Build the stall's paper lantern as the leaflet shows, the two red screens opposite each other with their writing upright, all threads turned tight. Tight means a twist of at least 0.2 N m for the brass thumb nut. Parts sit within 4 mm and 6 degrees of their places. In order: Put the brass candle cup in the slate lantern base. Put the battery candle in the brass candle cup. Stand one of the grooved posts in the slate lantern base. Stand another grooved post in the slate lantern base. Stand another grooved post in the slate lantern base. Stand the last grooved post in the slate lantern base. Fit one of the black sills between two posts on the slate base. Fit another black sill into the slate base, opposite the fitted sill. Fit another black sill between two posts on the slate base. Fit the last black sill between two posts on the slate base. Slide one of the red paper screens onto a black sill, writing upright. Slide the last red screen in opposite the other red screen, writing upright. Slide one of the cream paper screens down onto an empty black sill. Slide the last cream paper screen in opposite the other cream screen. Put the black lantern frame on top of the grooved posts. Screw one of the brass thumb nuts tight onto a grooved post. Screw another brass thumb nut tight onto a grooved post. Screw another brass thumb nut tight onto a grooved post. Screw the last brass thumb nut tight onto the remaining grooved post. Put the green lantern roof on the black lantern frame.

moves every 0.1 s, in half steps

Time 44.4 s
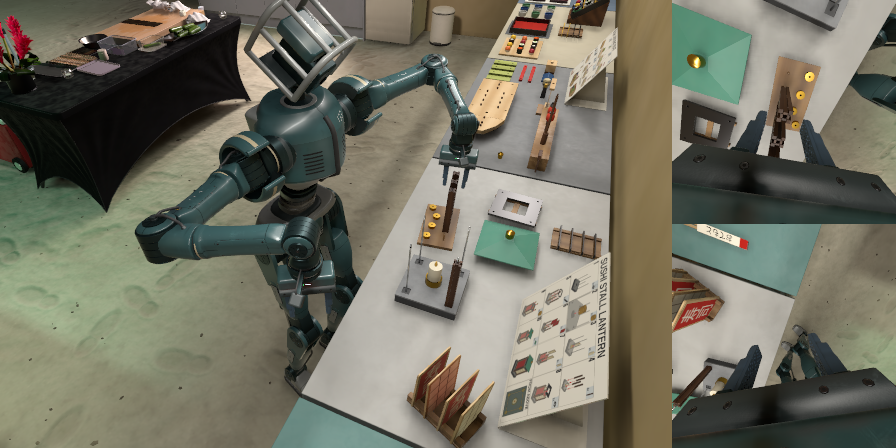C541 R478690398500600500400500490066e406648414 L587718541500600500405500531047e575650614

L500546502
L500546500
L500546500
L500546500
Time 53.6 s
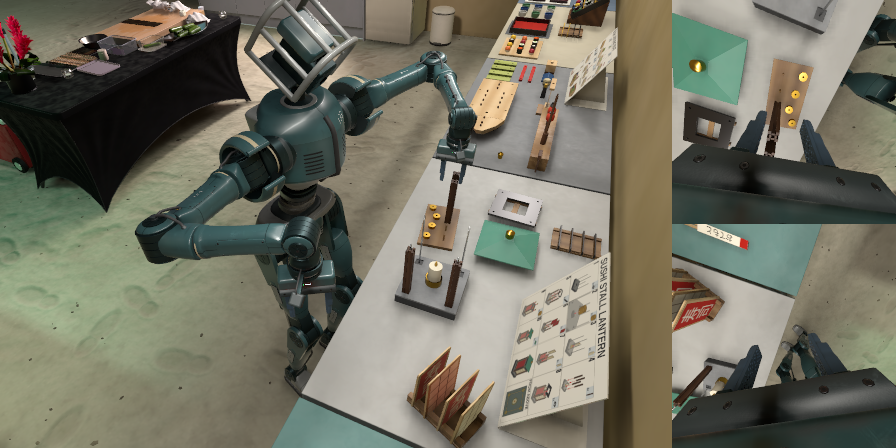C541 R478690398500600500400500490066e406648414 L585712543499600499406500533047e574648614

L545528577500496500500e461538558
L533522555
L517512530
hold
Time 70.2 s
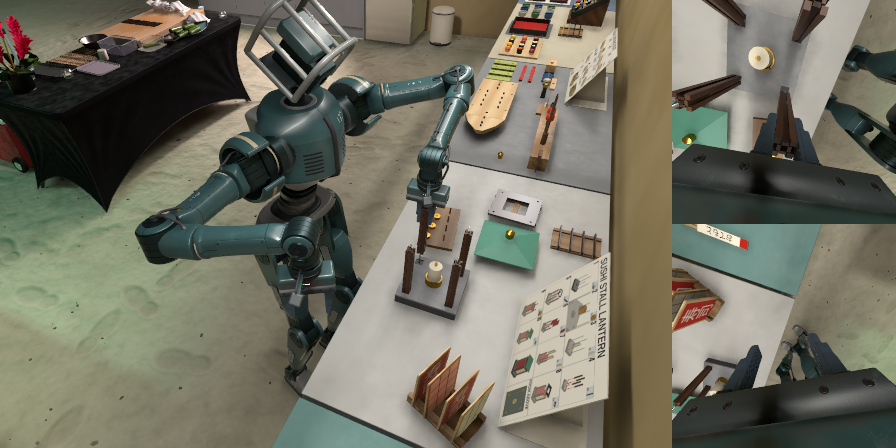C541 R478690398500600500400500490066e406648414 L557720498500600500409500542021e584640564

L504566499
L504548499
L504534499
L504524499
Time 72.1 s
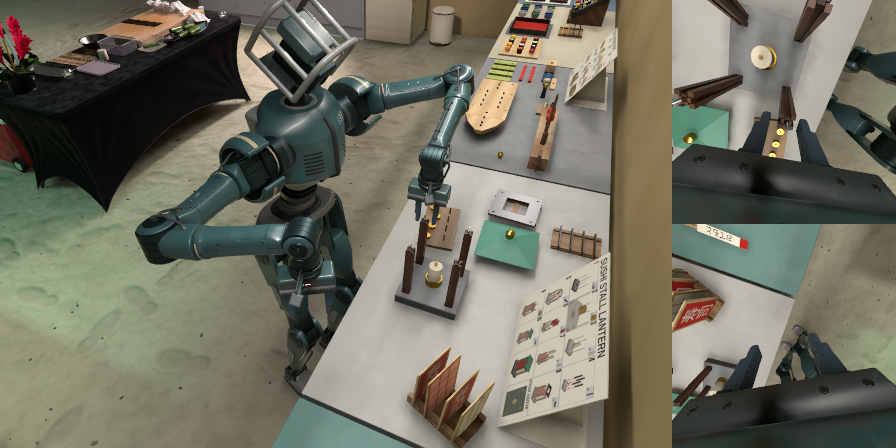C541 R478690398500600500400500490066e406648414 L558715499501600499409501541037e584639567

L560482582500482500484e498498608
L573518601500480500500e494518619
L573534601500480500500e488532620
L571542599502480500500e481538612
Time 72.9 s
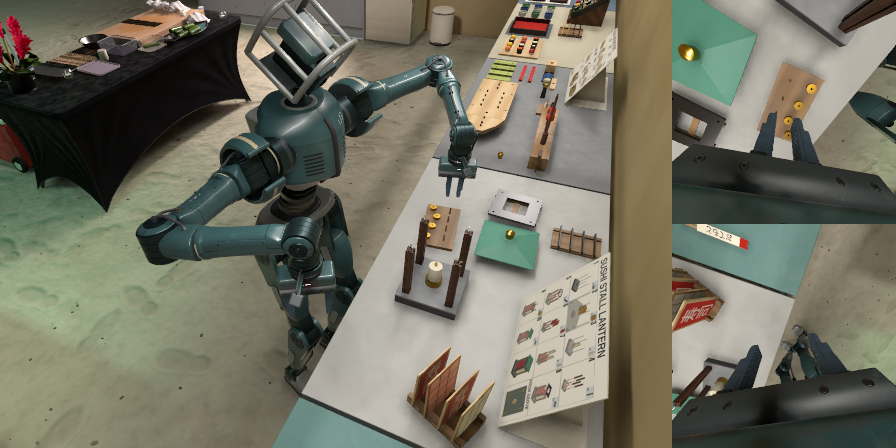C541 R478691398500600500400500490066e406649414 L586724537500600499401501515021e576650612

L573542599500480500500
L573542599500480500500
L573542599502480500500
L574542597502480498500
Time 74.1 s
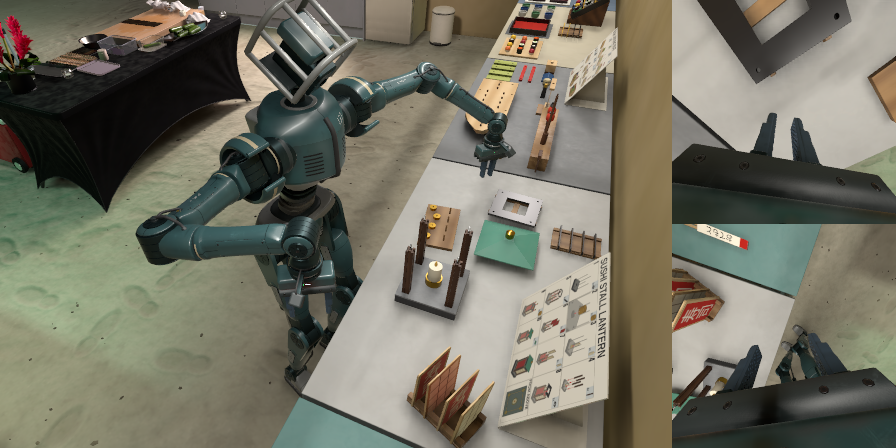C541 R478690398500600500400500490066e406649414 L634751604499600500405499470021e570661621

L543524553500488498500
L526512527
L511504508500498498500
hold
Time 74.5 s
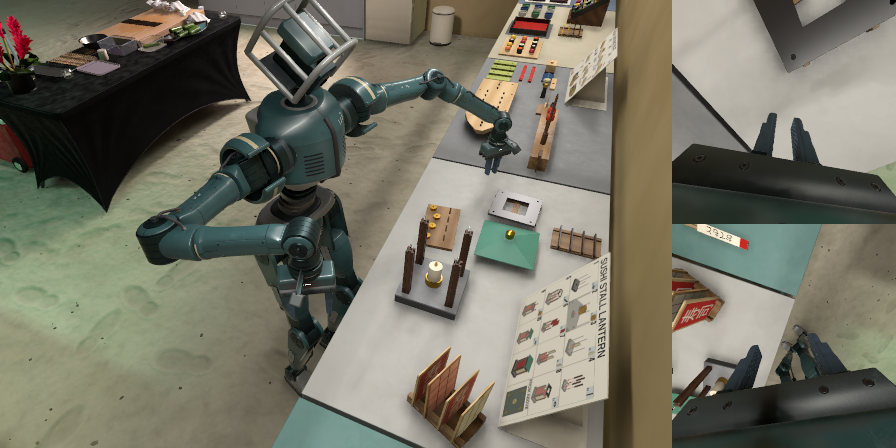C541 R478690398500600500400500490066e406649414 L640754611500600500406500465021e574663615

hold
hold
hold
B500501498
B498505493
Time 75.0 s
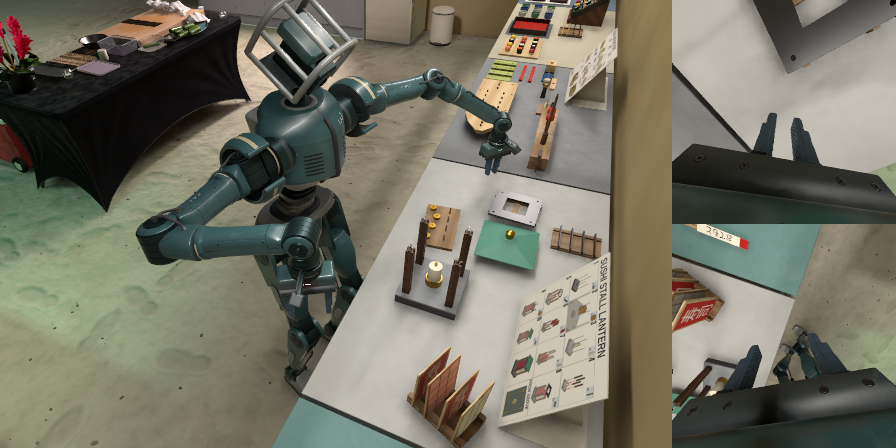C541 R478690398500600500400500490066e406649414 L640754611501600500406501465021e574663616

B495509485
B492514477
B490518469
B488523462
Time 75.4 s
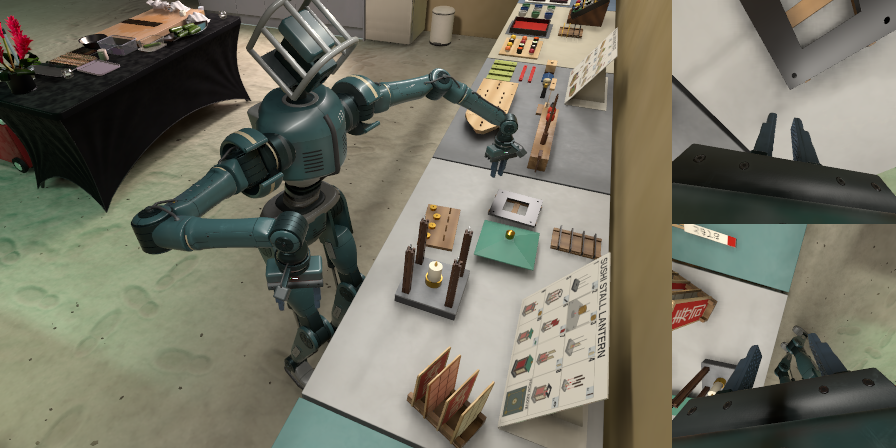C541 R471690403500600500400500497066e400649424 L646754606501600500404501471021e580663614

B486526456
B484530450
B482533445
B481535441
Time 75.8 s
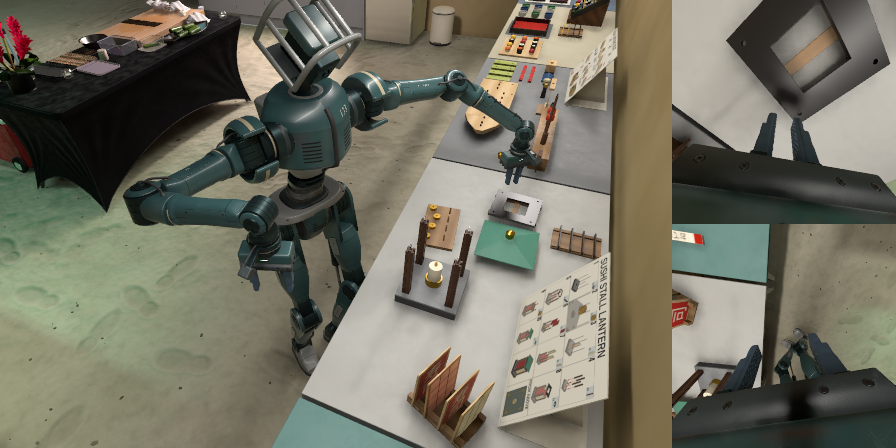C541 R454690417500600500401500511066e387649448 L657754592501600500401501485021e593663610

B481537438
B481539434
L500502500 B480540433
B479540433
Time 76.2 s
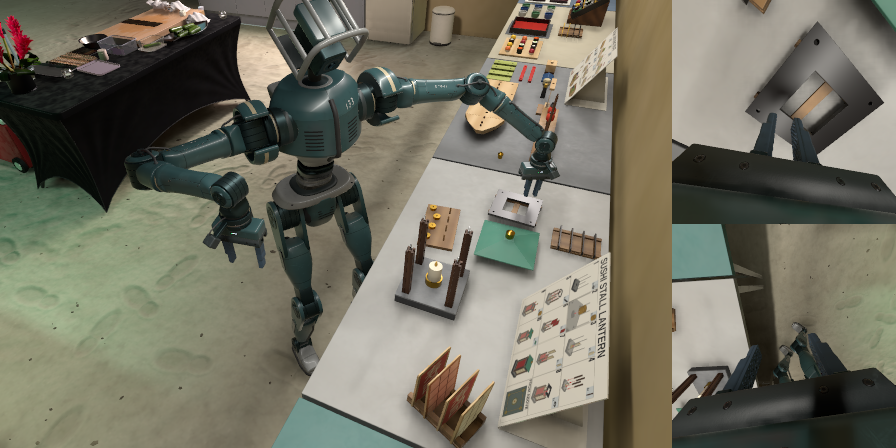C541 R436690439500600500405500530066e376649481 L668754572501600500400501504021e609663602

B480539435
B481538436
B481537439
B482534442
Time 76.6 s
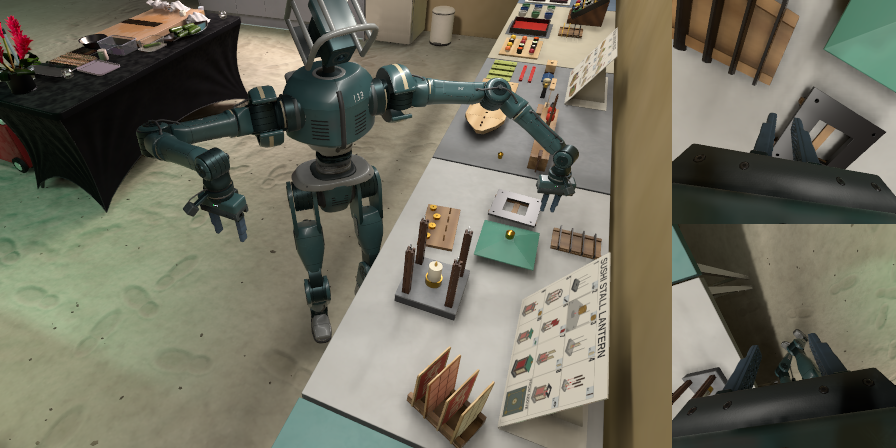C541 R424690460500600500411500545066e372649517 L675754553501600500402501520021e624663591

B483532447
B485528452
B487524458
B489520465
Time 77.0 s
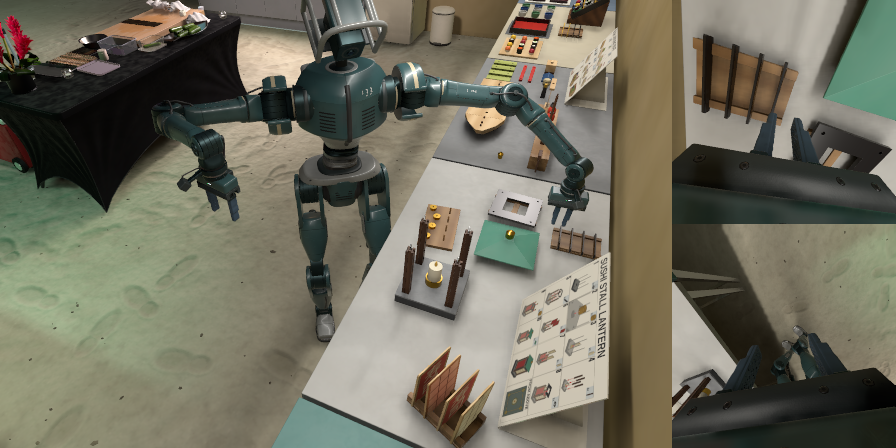C541 R416690484500600500420500560066e373649544 L679755533501600500407501537021e633663581

B491516473
B494512481
B496507488
hold
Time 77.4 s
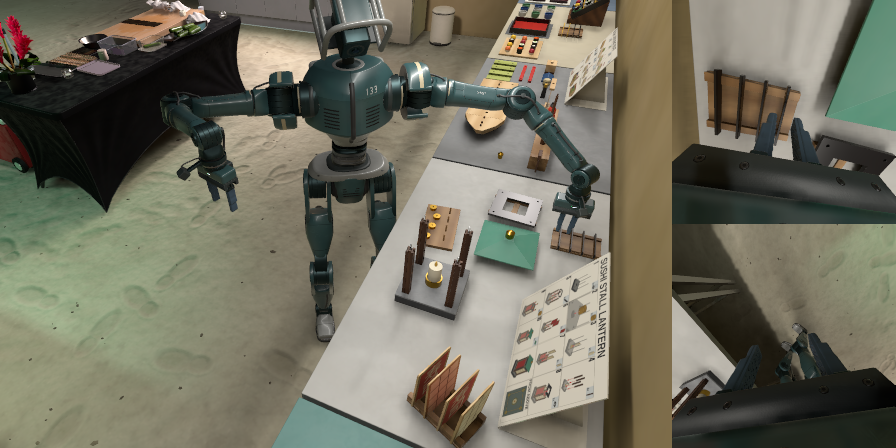C541 R414690493500600500424500564066e375649555 L680755525501600500409501542021e637663576

hold
hold
hold
hold
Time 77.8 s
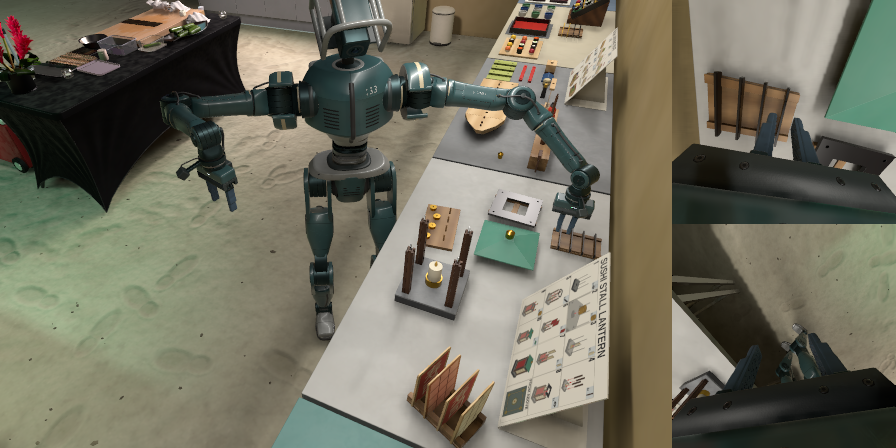C541 R414690493500600500424500565066e375649555 L679754525501600500409501542021e637663576

hold
hold
L506500509
L511502518500498500500
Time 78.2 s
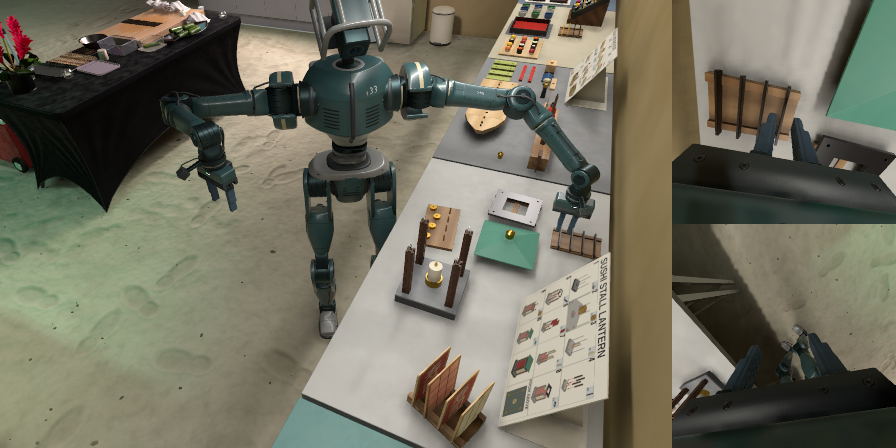C541 R414690493500600500424500565066e375649555 L680754527501600500409501542021e637663576

L507502516
hold
hold
hold
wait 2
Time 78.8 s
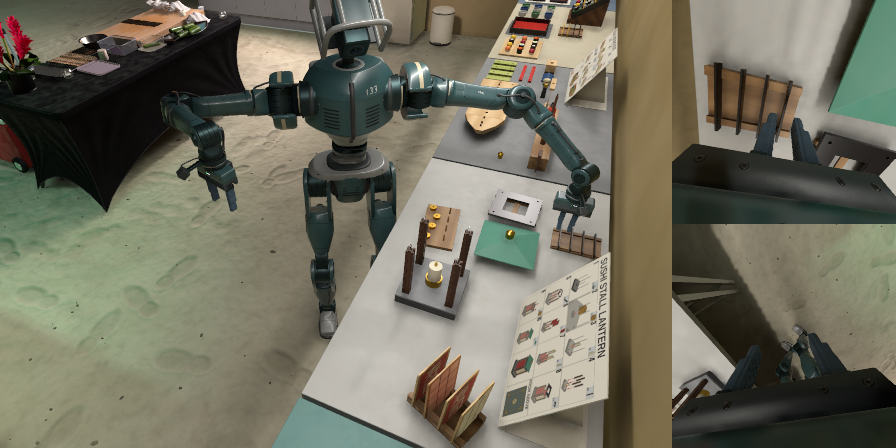C541 R414690493500600500424500565066e375649555 L681755528501600500409501542021e637663578

hold
L500500502
hold
hold
hold
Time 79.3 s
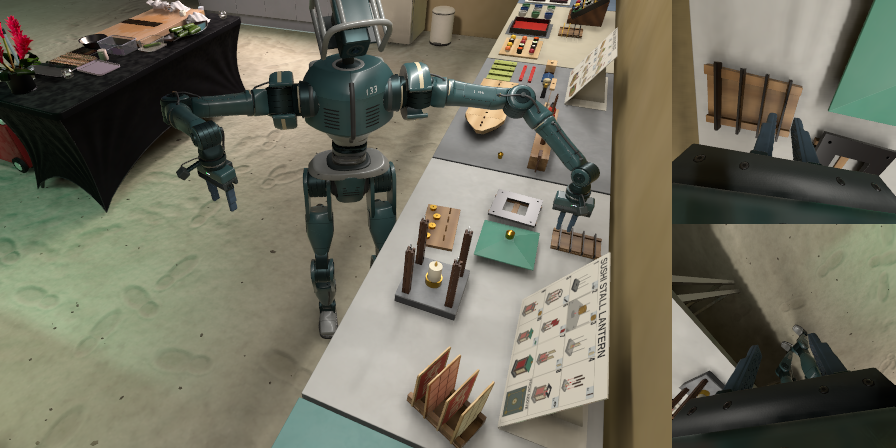C541 R414690493500600500424500565066e375649555 L681755528501600500409501542021e637663578

L503522505502500500500
L505544507
L503556507502502500500
L502552502
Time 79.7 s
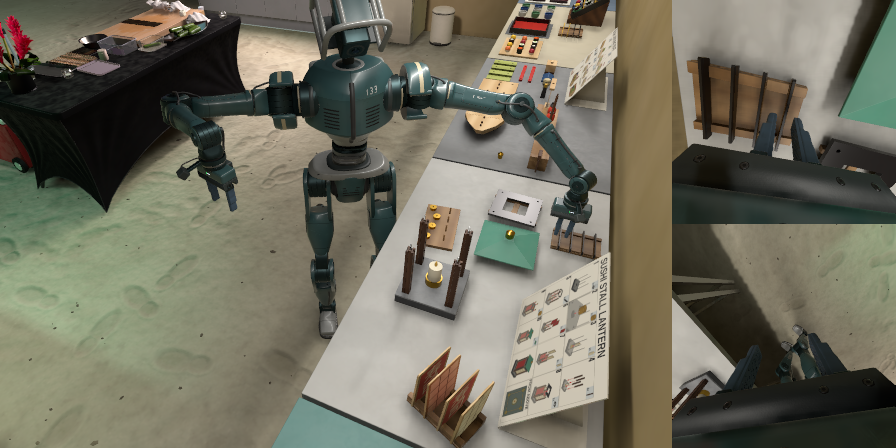C541 R414690493500600500424500565066e375649555 L681763529500600501409500542021e636667574

L500532500
L500512500
hold
L500500500500500500478
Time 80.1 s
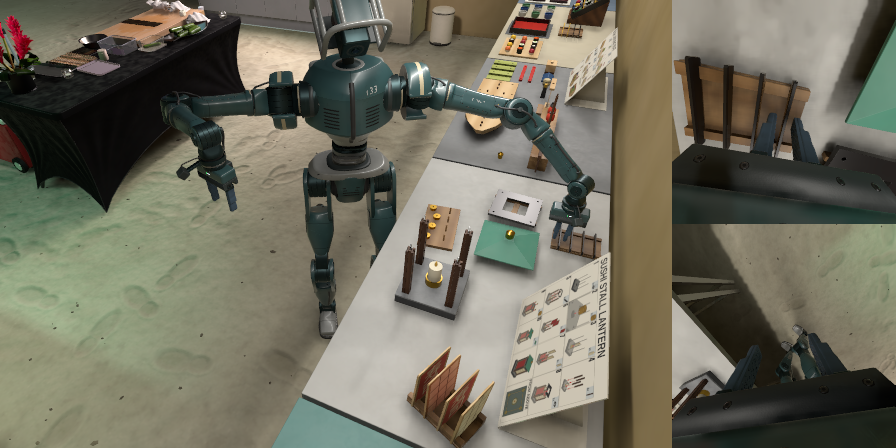C541 R414690493500600500424500565066e375649555 L681766529501600501409500543021e635670571

hold
hold
hold
hold
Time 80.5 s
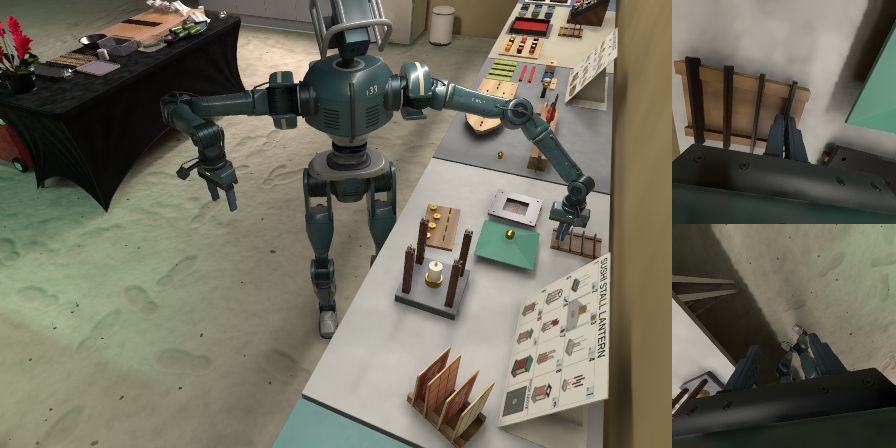C541 R414690493500600500424500565066e375649555 L681766529501600501410500543004e635670571

hold
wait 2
L500474500
L500446500
L496418499
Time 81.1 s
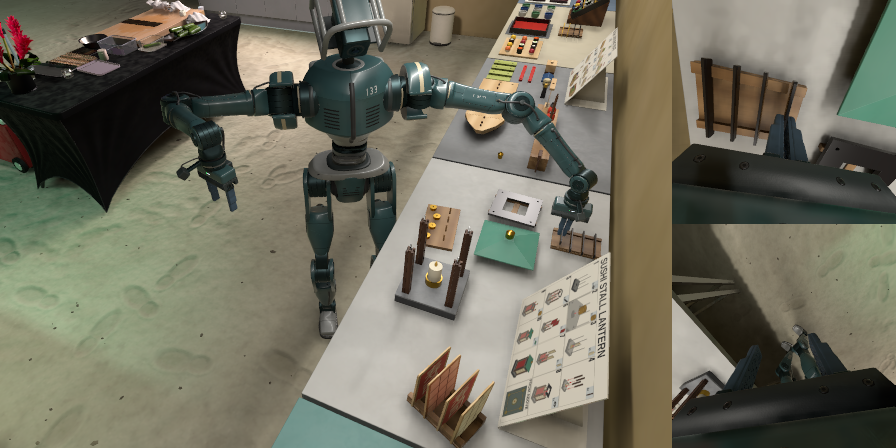C541 R414690493500600500424500565066e375649555 L681759529501600501409500542004e636667575

L487402494
L463400481
L437408468502500500500
L417422456
